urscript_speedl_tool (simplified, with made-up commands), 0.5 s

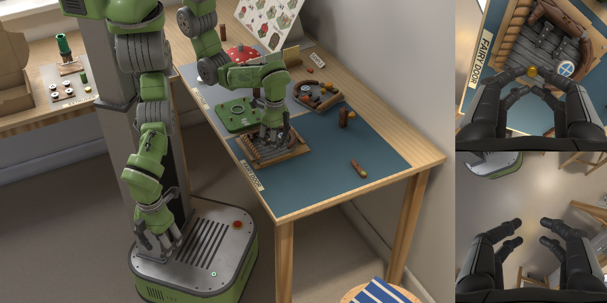R -239 1027 806, 0 100 0, 81 0 -58, 29, tips 18 -22 146, 18 23 147, -18 23 146, -18 -23 146. L 73 1100 1255, 0 100 0, 61 0 79, 16, tips 19 17 146, 18 -15 146, -18 -8 144, -18 8 144. Base. Camera 1915, -5 67 74, 100 7 0

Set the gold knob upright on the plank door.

right: speedl(in_tool([0.000, 0.000, 0.000, 0.00, 0.00, 0.00]), a=5)
right: rq_move(195)
right: set_thumb([0.000, 0.000, 0.000])
right: set_index([0.000, 0.000, 0.000])
right: set_middle([0.000, 0.000, 0.000])
right: set_ring([0.000, 0.000, 0.000])
left: speedl(in_tool([0.010, -0.003, 0.022, 0.00, 0.00, 0.00]), a=5)
left: rq_move(253)
left: set_thumb([0.000, 0.000, 0.000])
left: set_index([0.000, 0.000, 0.000])
left: set_middle([0.000, 0.000, 0.000])
left: set_ring([0.000, 0.000, 0.000])
set_base([0.000, 0.000, 0.000])
